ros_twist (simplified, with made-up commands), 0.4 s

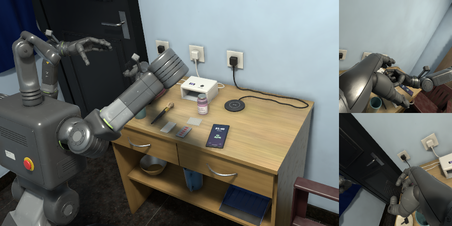R 543 -1 243, 7 97 -25, 100 -7 1, 17, tips 16 24 107, 17 68 108, 6 44 64, -10 42 57, -22 41 52. L 454 72 346, -15 -93 -34, -92 26 -30, 96, tips 15 12 123, 21 -106 124, 4 -106 125, -13 -107 122, -28 -104 102. Camera -454 -960 915, 65 51 -56, 54 -83 -12

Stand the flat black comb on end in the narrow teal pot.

right_twist: {linear: {x: -0.001, y: 0.018, z: -0.004}, angular: {x: 0.00, y: 0.00, z: 0.00}}
right_gripper: {position: 0.002}
right_thumb: {thumb_x: 0.000, thumb_y: 0.000, thumb_z: 0.000}
right_index: {index_x: 0.000, index_y: 0.000, index_z: 0.000}
right_middle: {middle_x: 0.000, middle_y: 0.000, middle_z: 0.000}
right_ring: {ring_x: 0.000, ring_y: 0.000, ring_z: 0.000}
right_little: {little_x: 0.000, little_y: 0.000, little_z: 0.000}
left_twist: {linear: {x: 0.000, y: 0.000, z: 0.000}, angular: {x: 0.00, y: 0.00, z: 0.00}}
left_gripper: {position: 0.096}
left_thumb: {thumb_x: 0.000, thumb_y: 0.000, thumb_z: 0.000}
left_index: {index_x: 0.000, index_y: 0.000, index_z: 0.000}
left_middle: {middle_x: 0.000, middle_y: 0.000, middle_z: 0.000}
left_ring: {ring_x: 0.000, ring_y: 0.000, ring_z: 0.000}
left_little: {little_x: 0.000, little_y: 0.000, little_z: 0.000}
